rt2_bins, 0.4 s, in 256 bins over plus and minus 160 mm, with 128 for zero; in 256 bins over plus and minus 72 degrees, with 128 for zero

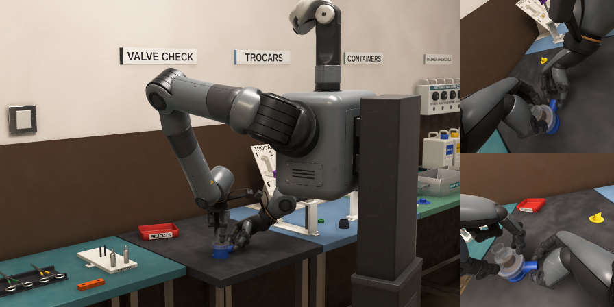R 429 -145 19, 17 70 -69, 88 -42 -21, 6, tips 17 31 123, 25 62 124, 6 45 64, -14 43 56. L 438 -99 68, 0 0 -100, -64 77 0, 34, tips 16 -22 123, 26 -71 124, 6 -73 124, -14 -42 57. Base. Camera -494 1283 574, 54 -83 -15, -84 -54 -1

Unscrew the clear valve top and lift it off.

0 128 128 128 128 128 128 255 127 122 130 128 136 131 128 128 127 128 128 128 128 130 128 129 128 48 162 128 128 128 128 127 128 128 128 128 128 129 133 128 128 128
